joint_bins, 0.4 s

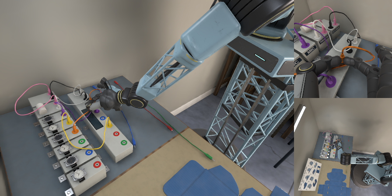R joints -42 79 -35 103 54 -32 111, 835 -15 71, 73 -51 -46, -57 -82 0, 3, tips 0 -16 160, 30 94 176, 0 10 162, -30 95 176. Torso joints 694. Base. Camera 756 662 612, -22 -76 -61, -97 21 9

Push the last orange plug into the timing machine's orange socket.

129 130 129 126 129 127 128 0 128 129 127 128 128 128 128 126 127 128 128 128 128 128 128 128
